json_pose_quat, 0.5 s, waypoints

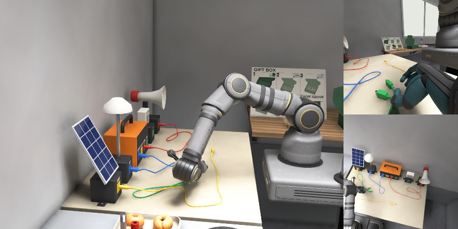R 429 49 35, 40 -69 -61, -78 -60 16, 11, tips 14 23 90, 14 56 92, 6 37 62. Base. Camera 320 1362 579, 13 -96 -25, -99 -14 1
{"arm": {"position": [0.429, 0.049, 0.035], "rotation": [0.259, 0.819, -0.364, 0.361], "gripper": 0.011, "thumb": [0.014, 0.023, 0.090], "index": [0.014, 0.056, 0.092], "middle": [0.006, 0.037, 0.062]}, "base": [0.000, 0.000, 0.000]}

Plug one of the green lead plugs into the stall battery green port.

{"arm": {"position": [0.452, 0.034, 0.011], "rotation": [0.250, 0.824, -0.364, 0.355], "index": [0.014, 0.056, 0.091]}}
